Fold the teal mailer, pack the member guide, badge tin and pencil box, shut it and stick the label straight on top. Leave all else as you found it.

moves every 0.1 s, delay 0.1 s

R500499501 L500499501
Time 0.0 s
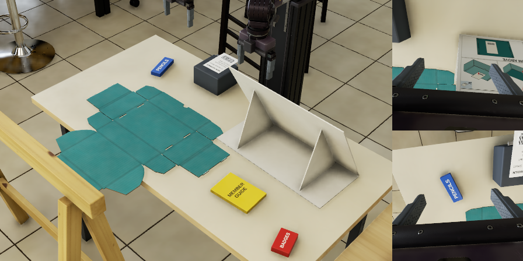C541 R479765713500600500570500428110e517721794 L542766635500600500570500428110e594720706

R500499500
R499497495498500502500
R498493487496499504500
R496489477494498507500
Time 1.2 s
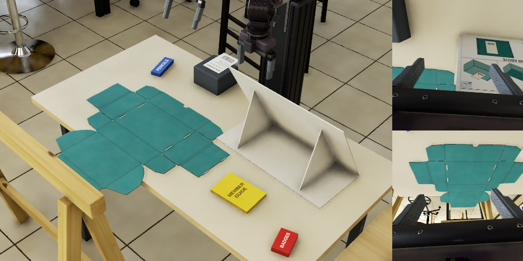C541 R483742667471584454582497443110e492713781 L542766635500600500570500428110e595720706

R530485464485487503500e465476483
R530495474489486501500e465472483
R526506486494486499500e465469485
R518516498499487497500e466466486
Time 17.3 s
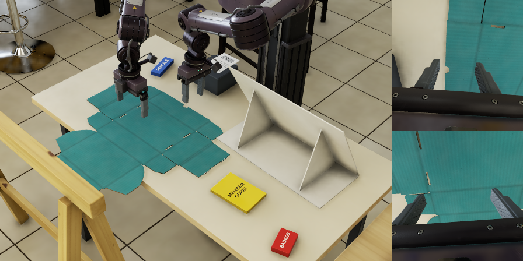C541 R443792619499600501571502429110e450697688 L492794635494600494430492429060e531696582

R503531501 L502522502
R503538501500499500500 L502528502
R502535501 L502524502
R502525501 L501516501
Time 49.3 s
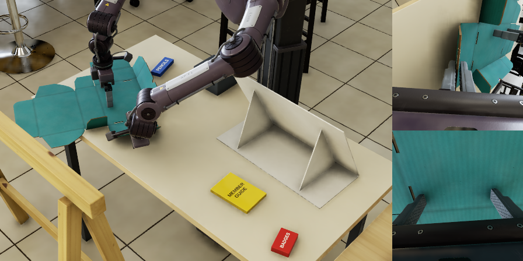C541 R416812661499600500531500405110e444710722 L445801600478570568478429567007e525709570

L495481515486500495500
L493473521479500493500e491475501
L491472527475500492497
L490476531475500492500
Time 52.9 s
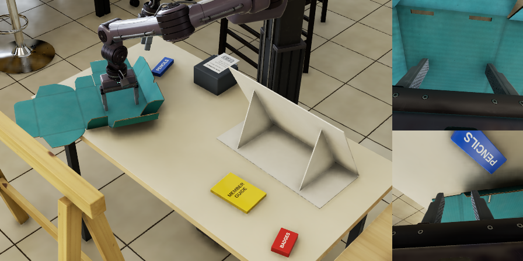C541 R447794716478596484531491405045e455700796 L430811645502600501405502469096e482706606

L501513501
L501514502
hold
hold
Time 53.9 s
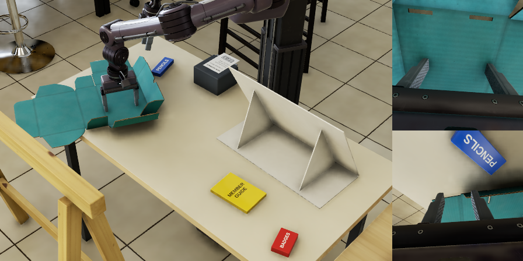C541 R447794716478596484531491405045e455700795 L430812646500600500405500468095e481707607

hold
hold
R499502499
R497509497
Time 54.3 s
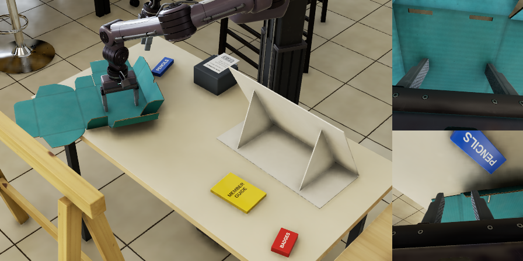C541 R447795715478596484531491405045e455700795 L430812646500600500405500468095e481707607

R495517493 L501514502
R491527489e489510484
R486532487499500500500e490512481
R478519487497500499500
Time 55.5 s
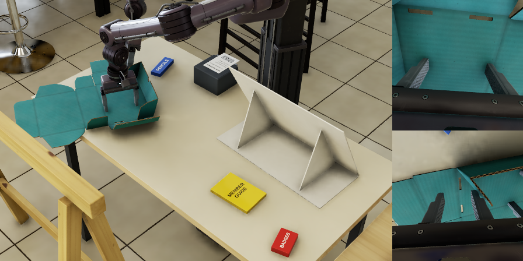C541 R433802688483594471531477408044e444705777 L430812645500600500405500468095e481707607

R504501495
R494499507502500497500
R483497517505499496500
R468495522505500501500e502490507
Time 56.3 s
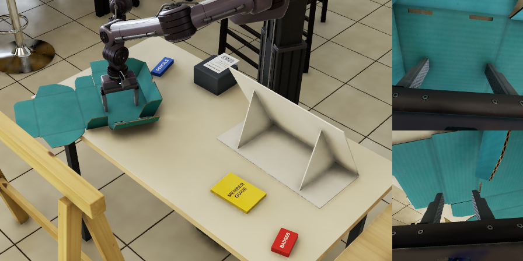C541 R413800697475594477531485406054e445702779 L430812646500600500405500468095e481707607

R453514479502501509500e489509466
R465513478502500506500e491508468
R477510484501500504500e495508477
R488506492e497503486
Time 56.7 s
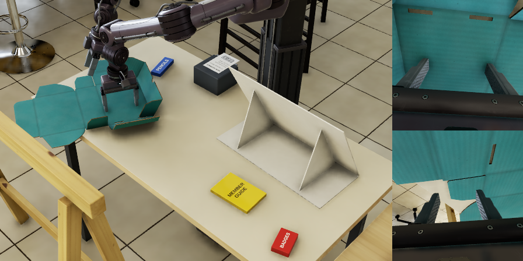C541 R394805689463591480531491405061e441706765 L430812646500600500405500468095e481707607

R496502498500500501500e499501495
hold
hold
hold
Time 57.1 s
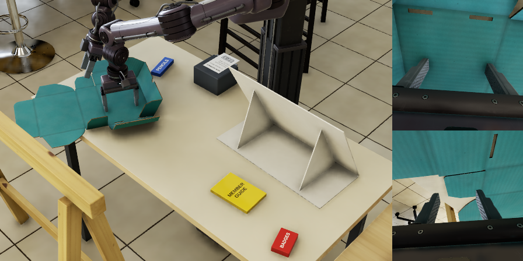C541 R393806688462590480531492405061e441706764 L430812646500600500405500468095e481707607

hold
R500502500
hold
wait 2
R500503499
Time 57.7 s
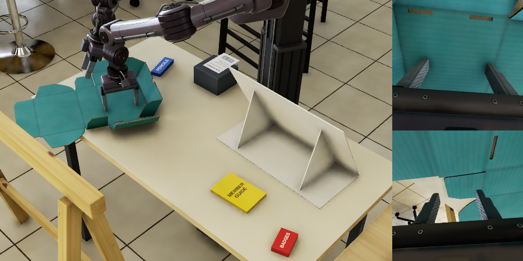C541 R393806688462590480531492405061e441706764 L430812646500600500405500468095e481707607

R500507498
R501511498
R501512497
R501511498
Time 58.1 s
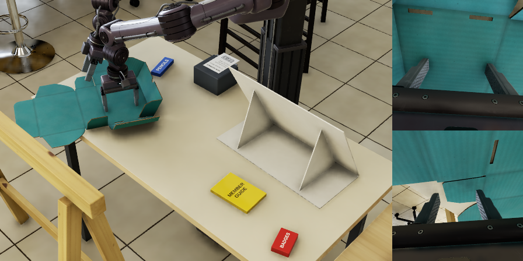C541 R394810687462590480531492405061e441708763 L430812646500600500405500468095e481707607

R501507498
R501503497
R501503495
R502503493
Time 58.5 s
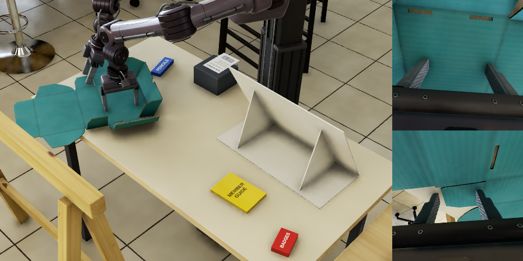C541 R394811687462590480531493405061e441709762 L430812646500600500405500468095e481707607

R503502491
R502499492505500501500
R501494494512500504500e496494471
R502488492517500506500e496490460
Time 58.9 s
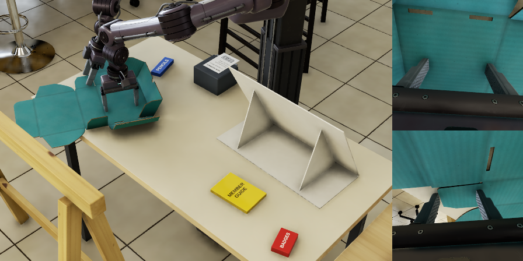C541 R394810686459591490531503405062e439709755 L430812646500600499405500468095e481707607

R503485490518499506500
R503485488514499505500
R503487489506500502500
R500492499494500498500
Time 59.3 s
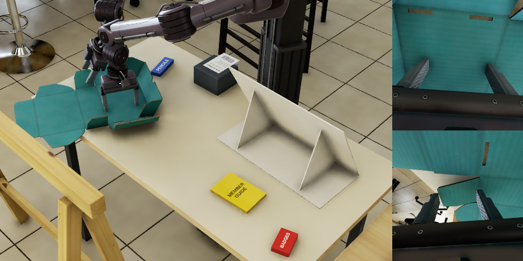C541 R395804683453588509530525408062e439706741 L430812646500600500405500468095e481707607

R496498510484499494500
R494507516475499491500
R494514515470500490500e510510569
R496516509477500493500e510510544
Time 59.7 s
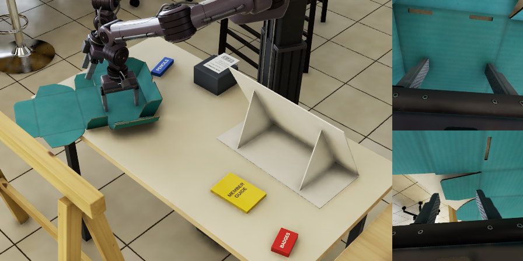C541 R394806688463591479530491405061e441707765 L430812646500600500405500468095e482707607

R499514500488499497500
R502509493495499499500
R503503491496500498500
R502497490491500497500
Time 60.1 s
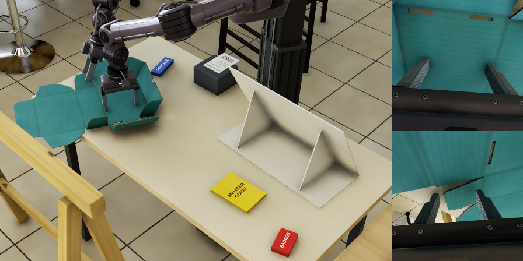C541 R394810686466588468531478407061e442710769 L430812646500600500405500468095e481707607

R502493492486500495500
R501488495480500493500
R501483495477500492483
R502481493480500494500
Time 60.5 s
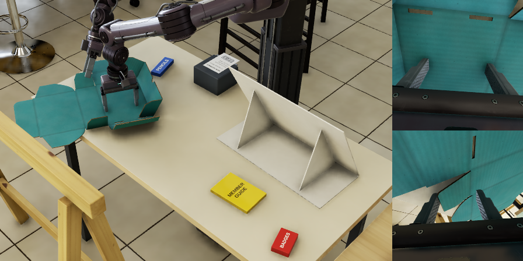C541 R395804685474579445527451417061e447712779 L430812646500600499405500468095e481707607

R502481490486500496500e505501511
R505483482e498494499
R508485473501500500500e493494488
R510492468504500501500e491499480
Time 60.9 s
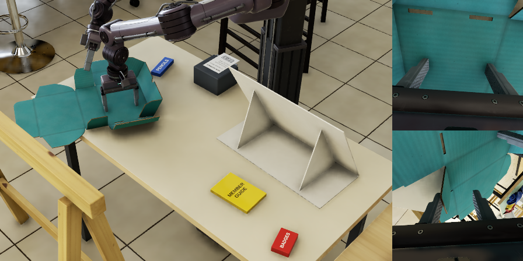C541 R397797677476573436525441423045e447711780 L430812646500600500405500468095e481707607

R510499467e491503477
R508506473
R506508481
R504507488
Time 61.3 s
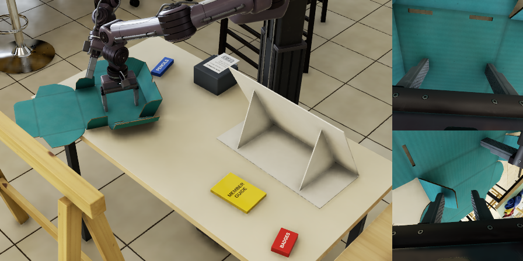C541 R401798665476574438525443422045e444713771 L430812646500600500405500468095e481707607

R501504495501500500500
R497496506503500501500
R494488516507500502500
R490484524516499503500
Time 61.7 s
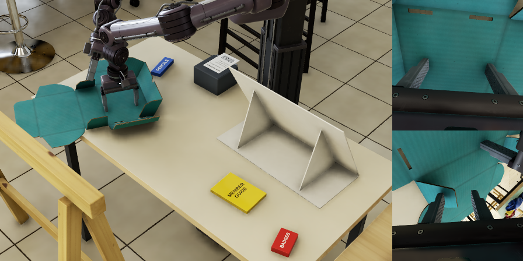C541 R400796667474577442526448419045e443711772 L430812646500600500405500468095e481707607

R487484526523498503500e491470483
R485489520526497497500e488472463
R483494514526497490500e489478447
R484497510524497486500e493484436
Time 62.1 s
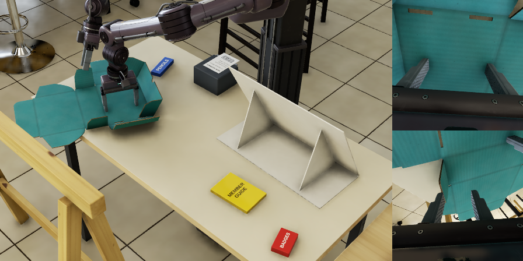C541 R394791676480594472529478407044e439700758 L430812646500600500405500468095e481707607

R486498509522497485500e499484427
R489497507518497488500e506488430
R490495504513498492500e509498441
R494498503508499496500e508503462
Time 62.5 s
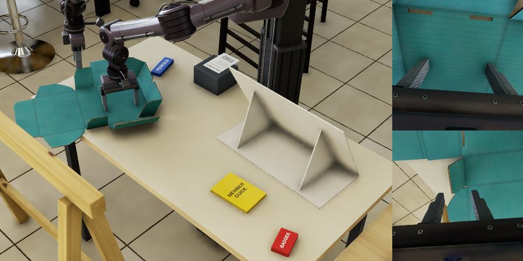C541 R389789679499600497531498405044e441696730 L430812646500600500405500468095e481707607

Re504504485
hold
hold
R500508500500500499500
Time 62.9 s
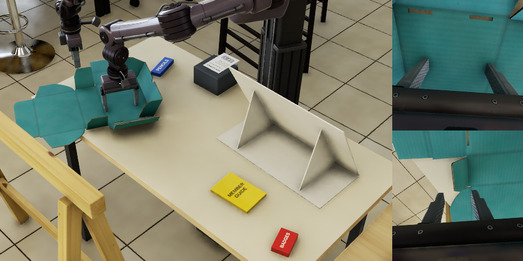C541 R389789680499600500531500405044e442696727 L430812646500600500405500468095e481707607

R500516499
R501524499
R501527498500500500460
R503519492499500500460
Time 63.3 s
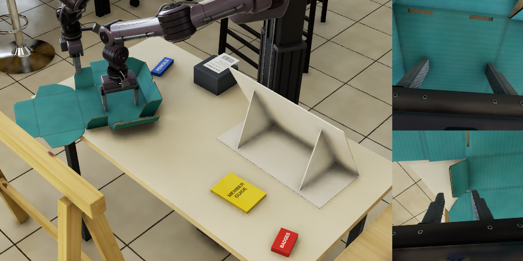C541 R389796679500600501531500405044e442700725 L430812646500600500405500468095e481707607

R504508487499500500460
R503503488500500500500
R503502491500500500471
R502501496
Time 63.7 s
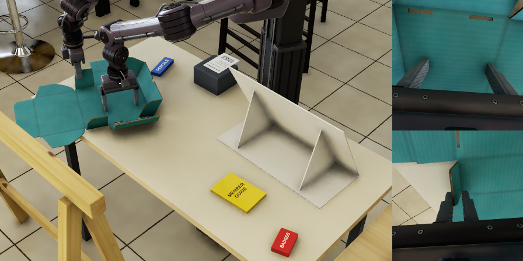C541 R391800674500600500531500405008e445705719 L430812646500600500405500468095e481707607

hold
hold
hold
hold
hold
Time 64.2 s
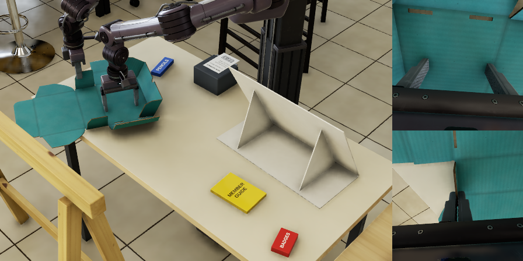C541 R391800674500600500531500405003e445705719 L430812646500600500405500468095e481707607

hold
hold
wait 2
R500501500500500499506
R501500501
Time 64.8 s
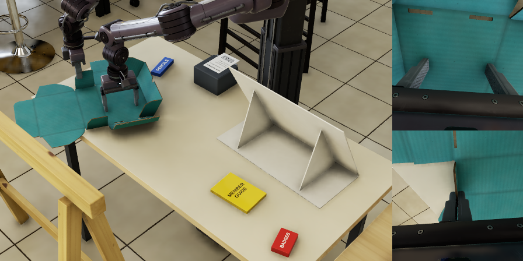C541 R391800674500600500531500405002e445705718 L430812646500600500405500468095e481707607

R503498502
R507496503501500498500
R513492505501500496500
R516491506501500496506
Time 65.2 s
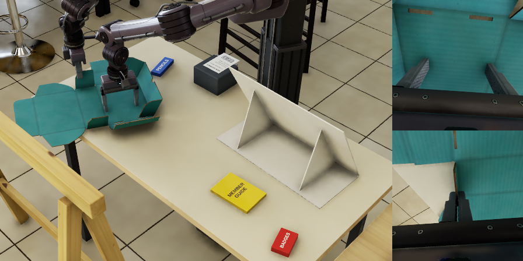C541 R392799674500600500531500405003e444703722 L430812646500600500405500468095e481707607

R518491507501499495500
R520493507501499495500
R521495507502500495500
R521497507502500495500e497494508
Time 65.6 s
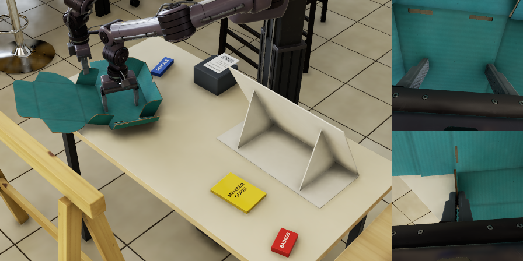C541 R399796676505600501531500405003e441700729 L430812646500600500405500468095e481707607

R521500507501500495500e497495509
R521502508501499495500
R520504507501499495500
R519506507502500496500
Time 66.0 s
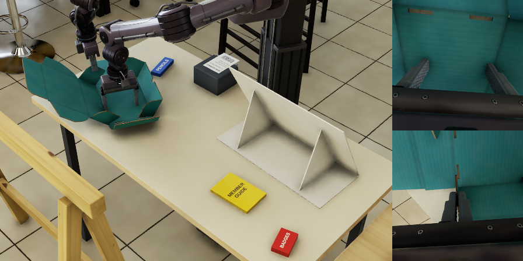C541 R407795679509600502531499405003e440698734 L430812646500600500405500469095e481707607

R515506505502500496500
R511505504
R507504503
hold
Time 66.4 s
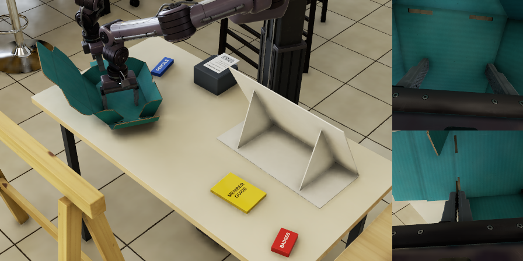C541 R411796680511599504531500405003e440699735 L430812646500600500405500469095e481707607

hold
R503503501 L499500500500500500500
hold
L500501501
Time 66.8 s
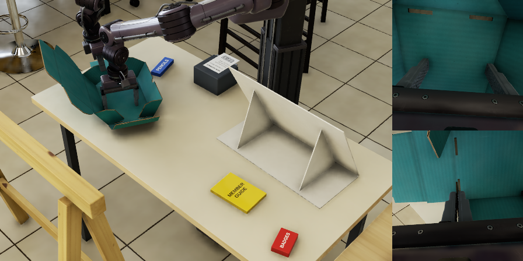C541 R412796680512599504531500405003e440699735 L430812646500600500405500469096e482707607

R503503502
L502501501
hold
L501499500500500500500
hold
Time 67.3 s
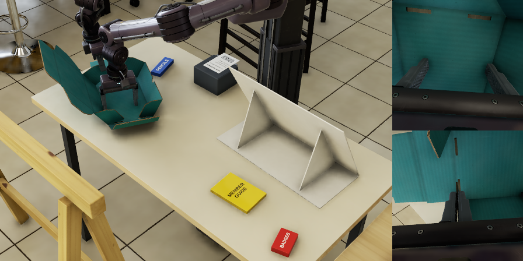C541 R412796680512599504531500405003e439698736 L430812646499600499405499468096e482707606

hold
hold
R503503502500500499490 L501499500500500500514
hold
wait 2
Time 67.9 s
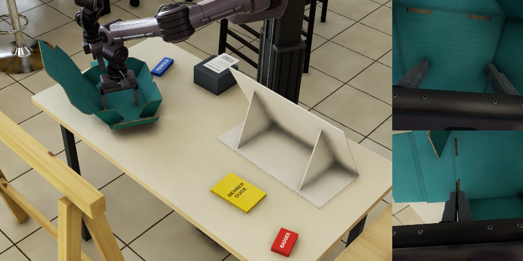C541 R412796680513599504531500405002e439698736 L430812645500600499405499468096e482706606

hold
hold
hold
L502502500501500498500
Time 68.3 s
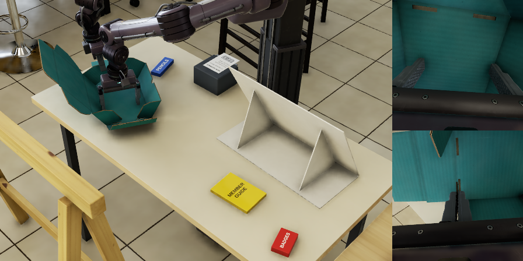C541 R412796681513599503531499405002e439698736 L430811646499600499405499468109e482706606

R502502500 L504503501
R502502500501499500500 L505494501
R501501500 L506479500
R500501500500499501500 L508464498501499501500
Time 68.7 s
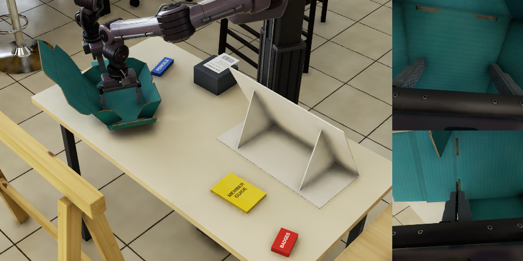C541 R412796680514599503531499405002e440698736 L431807646501600500405501468110e483704605

L514459496501498504500
R501501500500500502500 L522457493502497508500
L529454491502495511500e534477460
L533455487502494513500
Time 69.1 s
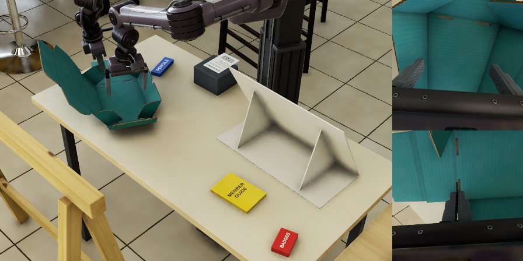C541 R412796680513599503531499405002e439699736 L440788643489599502408491463110e494695589

L533460484503495513500
R500500501 L533473475505495513500
L533489465506495512500
L532499460506495511500e581510470
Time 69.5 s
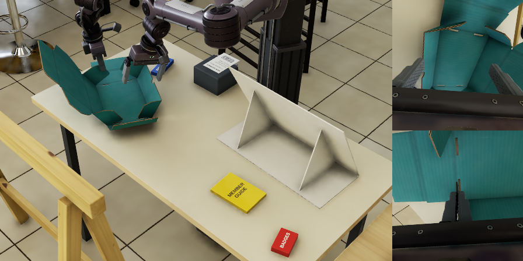C541 R412796680513599503531499405002e439699736 L454776631469595507414475455110e521693571

L530505458506495510500e587511481
L529509457507495511500e593513493
L528514458507495511500e590515506
L522520463506496510500e570514512
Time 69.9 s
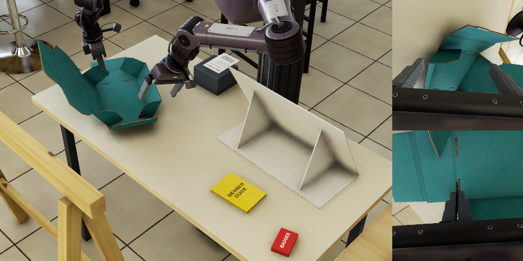C541 R412796680513599503531499405002e439699736 L466780613453587514423467445110e562699567

L515530468505497508500e542507511
L508537479504497506500e514502504
L502538495503498504500e490500497
L497534511e473502492
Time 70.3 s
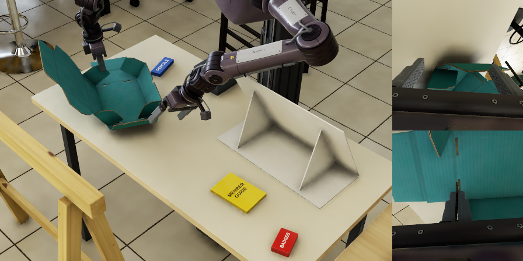C541 R412796680513599503531499405002e439699736 L470795603444581518428464440110e571700570

L493529522500499501500e465505492
L492518526499499500500e467508493
L493504525498499500500
L493493522496499501500
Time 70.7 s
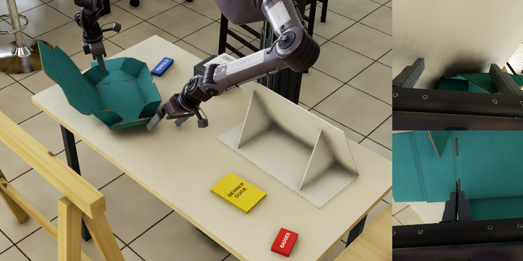C541 R412796680513599503531499405002e439699736 L467803613444581516429463440110e559703567

L493489522495499501500
L493487520495498499500
L493486519495497498500
L494486519494497497500
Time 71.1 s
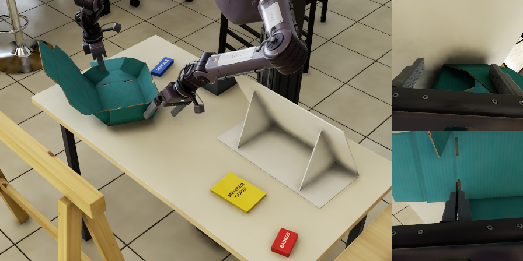C541 R412796680513599503531499405002e439699736 L464798621444582508431459440110e550704566

L495488520494497496500
L494489518494498496500
L495492516495498497500
L497495511497498498500
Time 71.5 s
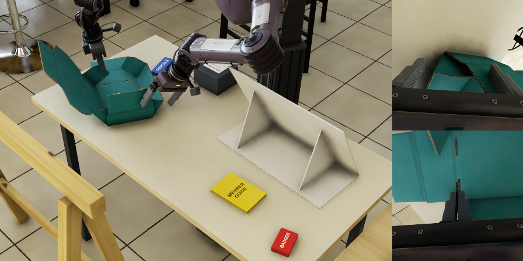C541 R411796680513599504531500405002e439699736 L461794629448586499431458441110e534705568

hold
hold
hold
hold
